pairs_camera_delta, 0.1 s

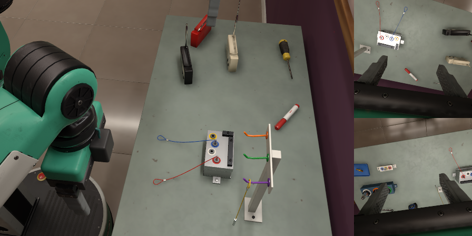R -133 91 518, -1 61 79, 11 -79 61, 93. L 79 -255 777, -5 60 80, 5 -80 60, 90. Camera 924, 0 -61 -79

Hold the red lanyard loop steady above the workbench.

R: position x=+11 y=+3 z=+47 rotation rx=+0.0 ry=-1.3 rz=-1.6 grip=-11 | L: position x=+8 y=+39 z=+23 rotation rx=-0.4 ry=-8.9 rz=-3.3 grip=-12
